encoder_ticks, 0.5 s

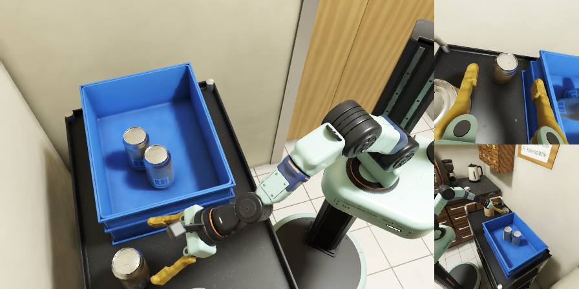R joints 32 37 94 -98 17 -69, 446 -320 1006, 48 -65 -59, -80 -60 0, 100. Torso joints 729. Camera 624 -89 1754, -50 -27 -82, -47 88 -1
2415,2467,3112,935,2241,1261,100,729

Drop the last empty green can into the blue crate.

2445,2678,2874,1001,2215,1174,100,729
